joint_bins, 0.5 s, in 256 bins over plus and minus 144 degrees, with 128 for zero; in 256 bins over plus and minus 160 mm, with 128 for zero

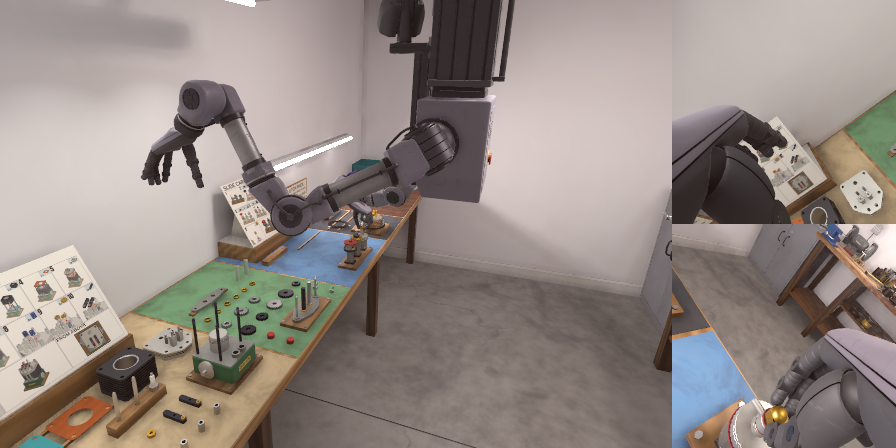R joints 31 18 51 -7 -113 140, 432 -513 950, 0 0 -100, -90 -43 0, 13, tips 15 31 125, 22 61 125, 5 57 125, -12 43 56, -28 40 51. L joints 56 27 95 28 -114 3, 593 425 1370, 0 0 -100, -100 0 0, 96, tips 15 12 123, 26 -105 124, 5 -106 125, -16 -106 122, -40 -102 103. Torso joints 789. Base. Camera -124 1181 1618, 35 -87 -35, -93 -38 0

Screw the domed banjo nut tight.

113 128 149 118 142 93 64 129 125 128 128 131 128 128 137 128 128 127 133 128 127 133 128 128 128 128 128 128 255 128 128 128 128 128 128 128 128 128 128 128 128 128 128 128 128 128 128 128
